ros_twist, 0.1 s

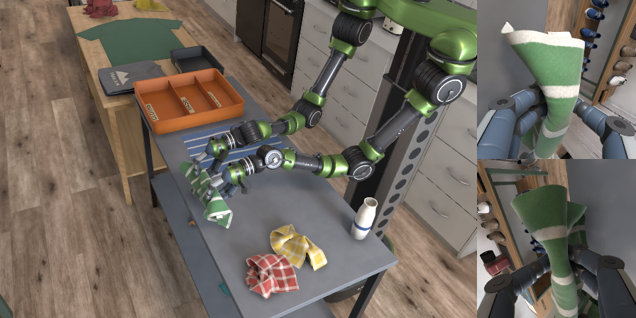R 800 -34 125, 66 7 -75, -75 8 -65, 3, tips 0 -9 142, 12 9 145, -12 13 146. L 799 91 126, 65 -6 -75, 76 10 65, 9, tips 0 18 145, 12 -9 144, -12 -7 146. Base. Camera 1150 924 1083, -35 -67 -65, -90 42 5

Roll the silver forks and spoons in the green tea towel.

right_twist: {linear: {x: 0.004, y: 0.004, z: 0.006}, angular: {x: 0.05, y: -0.05, z: 0.01}}
right_gripper: {position: 0.000}
right_thumb: {thumb_x: 0.000, thumb_y: 0.000, thumb_z: 0.000}
right_index: {index_x: 0.000, index_y: 0.000, index_z: 0.000}
right_middle: {middle_x: 0.000, middle_y: 0.000, middle_z: 0.000}
left_twist: {linear: {x: 0.000, y: 0.000, z: 0.000}, angular: {x: 0.00, y: 0.00, z: 0.00}}
left_gripper: {position: 0.000}
left_thumb: {thumb_x: 0.000, thumb_y: 0.000, thumb_z: 0.000}
left_index: {index_x: 0.000, index_y: 0.000, index_z: 0.000}
left_middle: {middle_x: 0.000, middle_y: 0.000, middle_z: 0.000}
cmd_vel: {linear: {x: 0.000, y: 0.000}, angular: {z: 0.00}}
